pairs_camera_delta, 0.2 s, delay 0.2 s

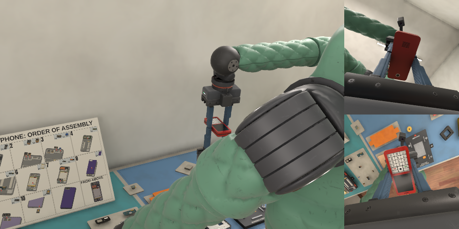R 145 24 1418, -6 88 47, 94 -10 31, 47. L 144 49 1429, 4 -91 -41, -94 10 -32, 48. Base. Camera 942, 4 -91 -41

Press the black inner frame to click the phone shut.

R: position x=+0 y=-6 z=-2 rotation rx=+0.1 ry=+0.0 rz=+0.2 grip=-10 | L: position x=+1 y=-8 z=-4 rotation rx=+0.3 ry=+0.1 rz=-0.2 grip=-10 | base forward=+0 left=+0 turn_left=+0.0
